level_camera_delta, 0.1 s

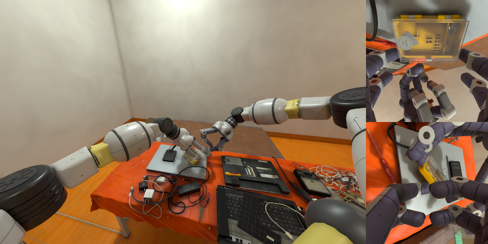R 150 544 681, -71 64 -30, -70 -65 28, 0, tips 0 -1 234, 29 18 173, -29 18 173, -29 -17 173. L 103 539 678, 62 71 32, -45 -1 89, 122, tips 30 78 235, 29 -70 235, -29 -95 233, -29 95 233. Camera 634, 0 44 90, 100 0 0

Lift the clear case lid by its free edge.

R491487496500500500500t500500501i500501501m500500500r500500500 L467482484495501507498t500499500i500501500m500501500r500499500
